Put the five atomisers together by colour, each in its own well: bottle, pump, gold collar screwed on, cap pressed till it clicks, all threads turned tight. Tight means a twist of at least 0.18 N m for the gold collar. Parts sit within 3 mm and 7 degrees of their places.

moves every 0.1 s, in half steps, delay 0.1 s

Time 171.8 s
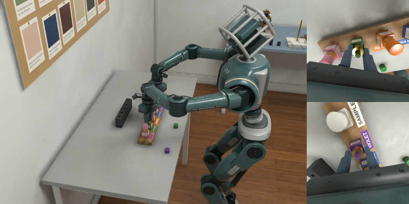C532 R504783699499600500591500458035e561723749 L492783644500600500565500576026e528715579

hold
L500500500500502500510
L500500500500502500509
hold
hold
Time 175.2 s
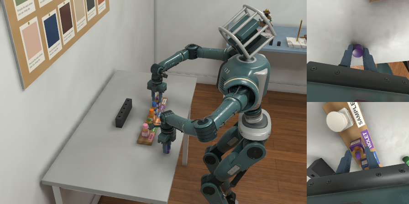C532 R504783699499600500591500458035e561723749 L517799599500600500553500584026e555719539

R502494500 L500496500
R502464500 L500482502
R504434501 L498464513
R519432517 L494450546
R541448535502500498500 L489448581e444482547
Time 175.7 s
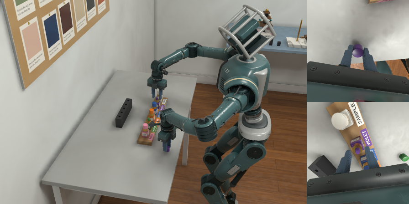C532 R505775699499600500591501458035e561719750 L516794600500600500553500585026e555718539

R568474558 L483454605e427482569
R587496571 L483462613e426488581
R596504579 L485466617e430488593
R599504581 L483466617
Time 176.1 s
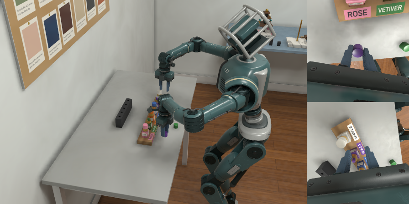C532 R519769710500600500591501458035e571716764 L514784621500600500553500585026e541714553

R598506579 L483468615
R596506578 L483468615500500502500
R591504574 L483468615
R582504568 L483466617
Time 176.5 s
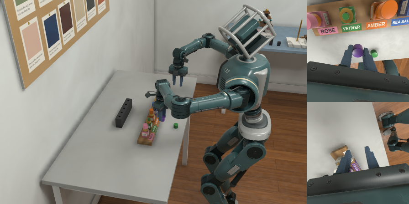C532 R540770727499600500591501458035e593716781 L511777647500600500553500585026e529712575

R558504548 L483466617
R531502525 L481468616
R512502510 L481468616
L483472615
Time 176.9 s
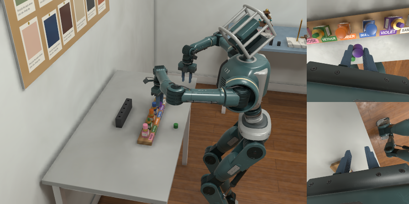C532 R554770738500600500591501458035e610716787 L507770673500600500553500585026e525710600

L484494609
L486518596
L490530557
L496530521
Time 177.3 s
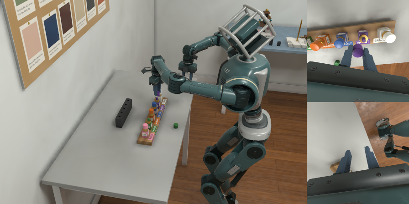C532 R554770738500600500591500458035e610716787 L505768696501600500553500585026e530711626

L496520503
hold
hold
hold
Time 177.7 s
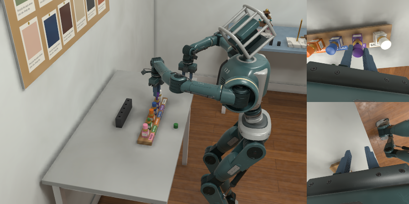C532 R554770738500600500591500458035e610716787 L504772699500600500553500585026e531713629

L500512498
L500522500
L500528500
L500528500
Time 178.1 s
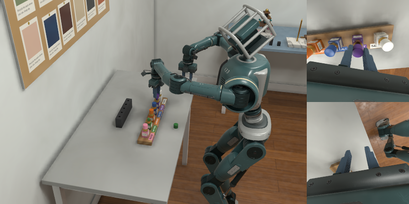C532 R554770738500600500591500458035e610716787 L504775699500600500553500585026e531714629

L500524500
L500520500
R500500500 L500524500
L500530500
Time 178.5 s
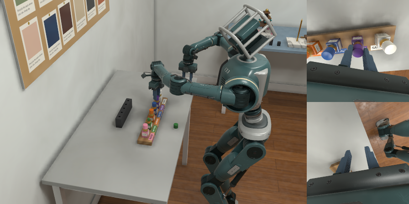C532 R554770738500600501591500458035e610716787 L504778699500600501553500585026e531716629

hold
hold
hold
L500514500
L500502500498500498510
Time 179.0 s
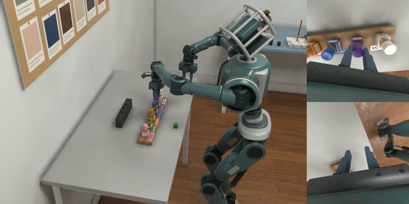C532 R554770738500600501591500458035e610716787 L504778699500600501553500585026e531716629

L500500500
L500496500
hold
L500494500502500500504
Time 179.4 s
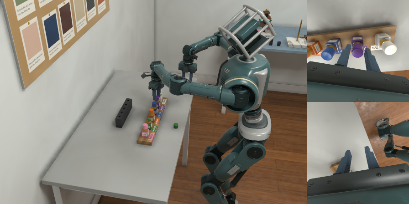C532 R554770738500600500591500458035e610716787 L504778699500600500553500585036e531716630

L500478500
L503460493
L519460470
L536474442e478468427
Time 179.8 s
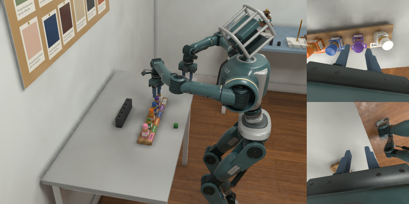C532 R554770738500600500591500458035e610716787 L505772698500600501553499585040e530714628

L550498419498500500500e478482406
L558522410e483500399
L562534407
L561534405
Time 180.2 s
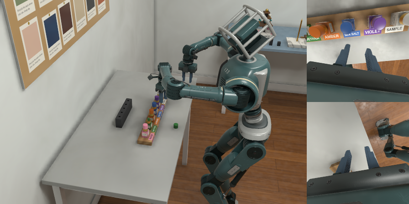C532 R554770738500600500591500458035e610716787 L515773680499600500553500585040e526710609

L561536405
L560542407
L551556423
L540566442500500498500
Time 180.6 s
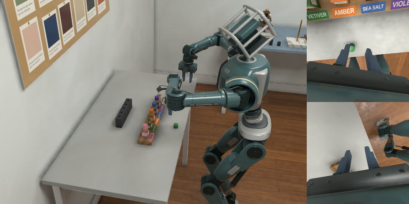C532 R554770738500600500591500458035e610716787 L528782660499600500553500585040e526712588

L522554467
L508534488
L502516498
hold
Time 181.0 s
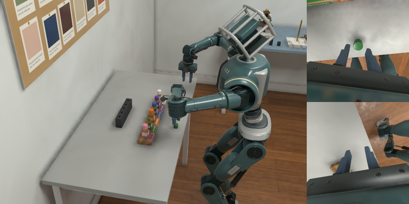C532 R554770738500600500591500458035e610716787 L532792654500600500553500585040e527718581

L500500500
hold
L500504500
L498522502
L496538503
L496532503
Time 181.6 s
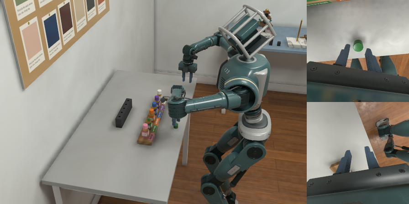C532 R554770738500600500591500458035e610716787 L532794654500600500553500585040e527719582

L498514500500500500460
L502504500
hold
hold
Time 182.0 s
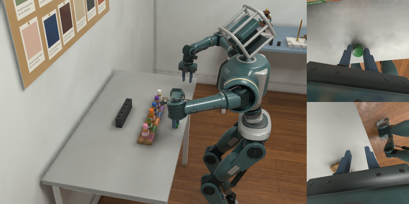C532 R554770738500600500591500458035e610716787 L531798654500600500553500585027e527722582

L500498500
L498484500
L491466498
L468446490
